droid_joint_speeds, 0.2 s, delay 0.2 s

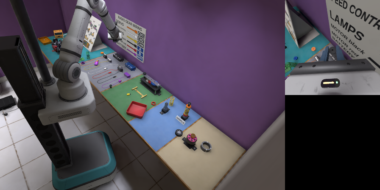R joints -47 37 106 115 19 47, 478 539 180, 26 70 -67, 94 -34 1, 23. Torso joints 532. Base. Camera 108 -852 853, 32 66 -67, 92 -38 7

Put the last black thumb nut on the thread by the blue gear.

[0.38, -0.21, 0.41, 0.11, 0.15, -0.30, 0.85, 0.000, 0.000, 0.000, 0.00]
